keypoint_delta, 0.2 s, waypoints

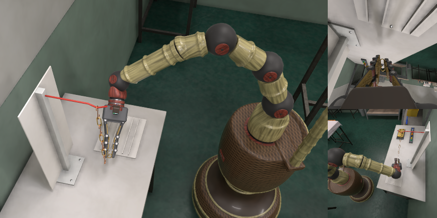R -142 1042 649, -9 60 -79, 98 19 4, 14. Base. Camera 1138, 5 76 64, 100 -6 0

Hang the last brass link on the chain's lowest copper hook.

R503505498495481491485474483 B500500500
